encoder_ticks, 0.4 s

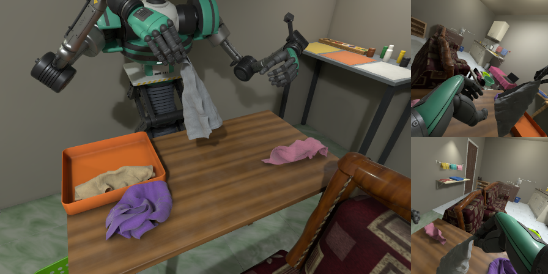R joints 73 42 -30 113 63 -81 51, 555 -104 360, 14 49 -86, 97 9 22, 0, tips 13 40 125, 22 51 126, 3 50 126, -12 47 122, -27 49 109. L joints 34 32 7 103 87 -74 30, 551 192 265, -6 -91 -40, -99 11 -8, 31, tips 15 -24 124, 21 -70 125, 4 -70 125, -13 -71 122, -28 -73 109. Torso joints 200. Base. Camera 1140 -333 541, -73 38 -56, 46 89 1
2878,2527,1704,3329,2767,1125,2634,0,13,40,125,22,51,126,3,50,126,-12,47,122,-27,49,109,2435,2407,2124,3217,3040,1206,2386,31,15,-24,124,21,-70,125,4,-70,125,-13,-71,122,-28,-73,109,200,0,0,2048

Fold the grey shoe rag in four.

2918,2493,1716,3245,2898,1112,2437,0,16,57,120,20,42,122,4,46,124,-12,47,122,-27,50,109,2428,2399,2143,3162,3090,1183,2319,36,15,-22,124,21,-72,125,4,-72,125,-13,-72,122,-28,-75,109,200,0,0,2048
